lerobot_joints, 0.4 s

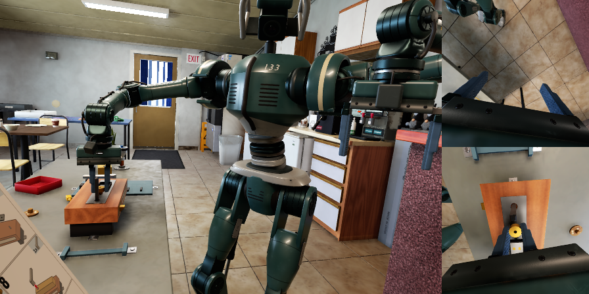R joints 73 52 -89 96 78 -79 164, 471 -266 106, 0 0 -100, 88 -48 0, 23. L joints 7 101 2 122 104 -92 32, 328 392 301, 0 0 -100, 0 100 0, 110. Torso joints 456. Base. Camera 843 443 373, -78 -60 -17, -61 79 7
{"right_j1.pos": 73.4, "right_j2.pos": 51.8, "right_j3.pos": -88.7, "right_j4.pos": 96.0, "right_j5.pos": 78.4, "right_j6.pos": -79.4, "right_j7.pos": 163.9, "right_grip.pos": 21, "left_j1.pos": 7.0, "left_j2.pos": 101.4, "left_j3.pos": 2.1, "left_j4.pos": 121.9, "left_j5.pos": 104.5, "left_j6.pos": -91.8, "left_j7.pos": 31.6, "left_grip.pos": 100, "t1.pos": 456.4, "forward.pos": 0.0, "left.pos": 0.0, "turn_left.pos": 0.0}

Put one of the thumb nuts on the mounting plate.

{"right_j1.pos": 73.4, "right_j2.pos": 51.8, "right_j3.pos": -88.8, "right_j4.pos": 96.2, "right_j5.pos": 78.3, "right_j6.pos": -79.4, "right_j7.pos": 163.8, "right_grip.pos": 35, "left_j1.pos": 7.2, "left_j2.pos": 101.3, "left_j3.pos": 2.0, "left_j4.pos": 122.0, "left_j5.pos": 104.5, "left_j6.pos": -91.9, "left_j7.pos": 31.6, "left_grip.pos": 100, "t1.pos": 456.4, "forward.pos": -0.1, "left.pos": 0.1, "turn_left.pos": 0.0}
